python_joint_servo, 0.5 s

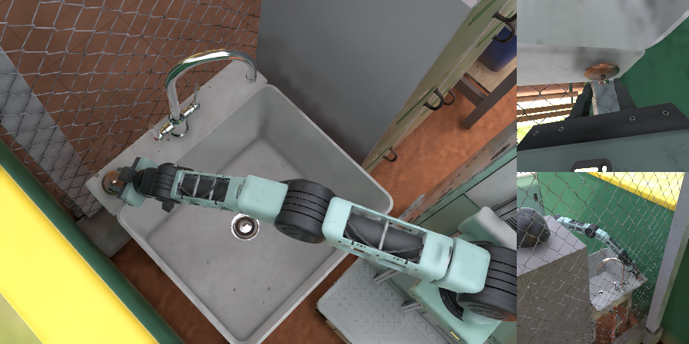R joints 64 82 0 44 -10 10 11, 582 -877 899, 28 -64 -71, 91 41 0, 40. Torso joints 786. Camera 684 -379 2271, -26 -19 -95, -71 70 6
arm.servo_j([1.120, 1.425, 0.004, 0.767, -0.168, 0.168, 0.186])
arm.gripper.move(0.040)
torso.move(0.786)

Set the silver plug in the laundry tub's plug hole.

arm.servo_j([1.128, 1.521, 0.030, 0.593, -0.171, 0.244, 0.162])
